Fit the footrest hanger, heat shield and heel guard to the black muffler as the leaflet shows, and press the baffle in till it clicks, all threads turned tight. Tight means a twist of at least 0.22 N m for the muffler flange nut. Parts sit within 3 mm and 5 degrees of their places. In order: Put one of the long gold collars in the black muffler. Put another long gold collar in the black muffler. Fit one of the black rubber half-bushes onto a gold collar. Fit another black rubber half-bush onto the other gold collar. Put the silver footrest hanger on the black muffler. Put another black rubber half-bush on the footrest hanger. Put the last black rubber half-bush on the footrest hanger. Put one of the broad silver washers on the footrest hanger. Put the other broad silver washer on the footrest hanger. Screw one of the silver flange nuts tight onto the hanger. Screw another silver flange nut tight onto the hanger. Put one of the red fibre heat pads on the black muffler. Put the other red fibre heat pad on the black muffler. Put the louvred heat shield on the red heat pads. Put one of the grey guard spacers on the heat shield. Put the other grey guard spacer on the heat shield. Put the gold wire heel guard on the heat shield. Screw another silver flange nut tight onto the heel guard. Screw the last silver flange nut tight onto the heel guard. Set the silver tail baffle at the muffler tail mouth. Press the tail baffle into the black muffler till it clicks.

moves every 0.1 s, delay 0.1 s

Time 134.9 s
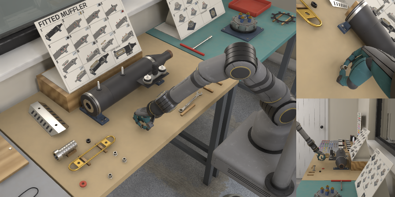C541 R494750495500600500426500568006t515525591i515549592m505537555e566646459

R524454534500499500500
R526453536
R526453536500498499500t501504498i501495497
R527453537t501505498i501494497m500500499
R526453538500498499500m500500498
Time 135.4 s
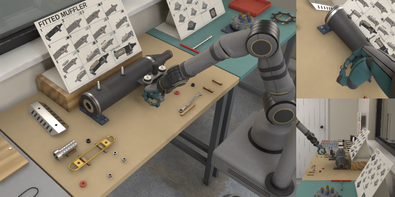C541 R504730509500600500426500567006t515525591i515549592m505538555e584635471

R525455539t500506498
R522459544500498500500i501494497m500500498
R519466549500498500500t500507497i501493496
R512480556500498500500
R505495560500498500500
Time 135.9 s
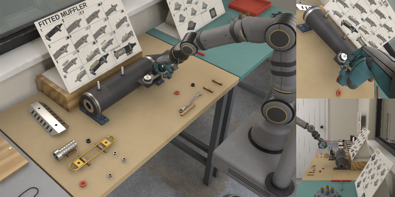C541 R515710528500600500424500565006t515525591i515549592m505538553e597632473

R499512560500498500500
R497523556
R497527544
R497524532501499500500
R498515518
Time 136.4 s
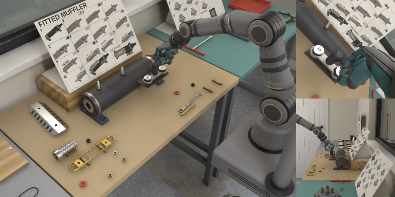C541 R516715552500600499423500563006t515525591i515549592m505538553e588637486

hold
hold
R500500500
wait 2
R499501502
R499502503
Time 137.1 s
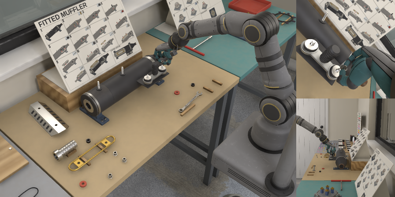C541 R515718557500600500422500563006t515525591i515549592m505538553e585639490

R499504503
R500505501
R500506500
R500506500
R500506501
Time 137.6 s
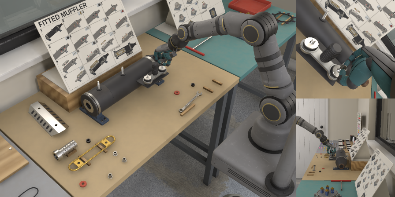C541 R515721557500600500422500563006t515525591i515549592m505538553e585640491

R501507501
R500500501
hold
Rt500504498i500498500m500500501
R500498500
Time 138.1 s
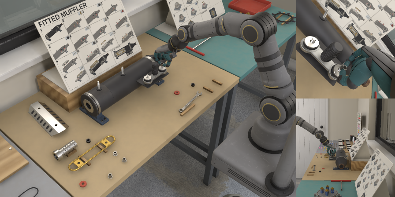C541 R515721558500600500422500563004t515525591i516547590m505538553e584640492

Rm500500503
hold
hold
R500498501
R500496501
hold
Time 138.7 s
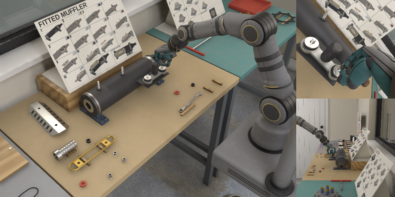C541 R515721557500600500422500563004t514526591i516547591m505537556e585640491

hold
hold
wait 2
R501501501
R501503501
R501505501
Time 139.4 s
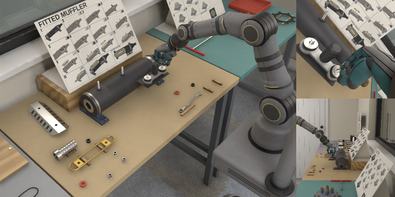C541 R515720558500600500422500563004t514526591i516547591m505537556e585640491

R501506501
R501507500t501505498i500498500
R500500500
R500499501
hold
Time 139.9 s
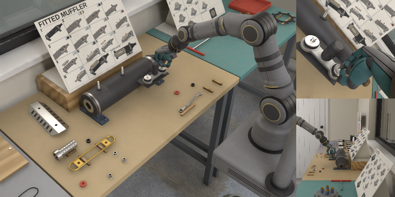C541 R515722558500600500422500563005t515525591i515547592m505537556e584640492

hold
hold
hold
R500498501
R500496500
hold
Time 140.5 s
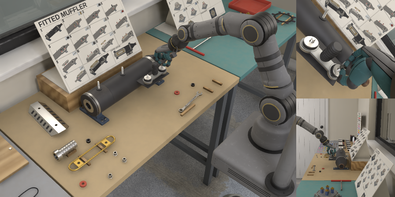C541 R515721558500600500422500563004t515526591i515547592m505537556e585640492

hold
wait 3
R501501500
R501503499
R501505500
R500506500
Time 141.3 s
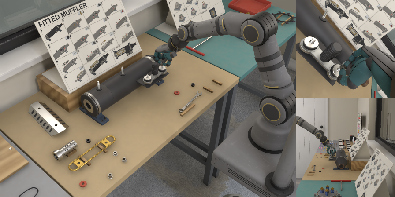C541 R515721557500600500422500563004t515526591i515547592m505537556e585640491

R500506500
R500504500
hold
hold
R501501499t501504498i500499500
R501501498t500501499
